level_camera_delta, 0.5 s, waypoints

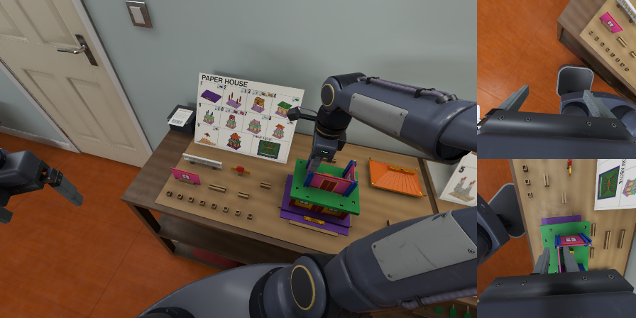R 210 469 368, 0 100 0, 29 0 96, 26. L -367 366 182, 0 100 0, 96 0 29, 110. Base. Camera 728, 0 78 63, 100 0 0

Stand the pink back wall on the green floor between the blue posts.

R311549546500500501500 L500500500
